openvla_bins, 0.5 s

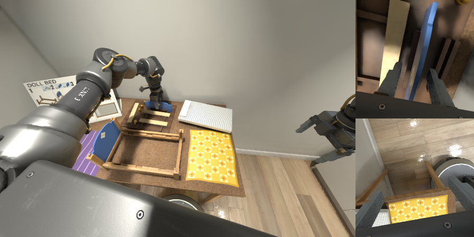R 487 94 436, 0 64 77, -8 77 -64, 110. L -135 -96 822, 1 64 77, 20 -76 63, 44. Base. Camera 638, 0 -64 -77

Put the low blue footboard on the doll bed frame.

128 128 128 128 128 128 255 128 128 128 128 128 128 0 128 128 128
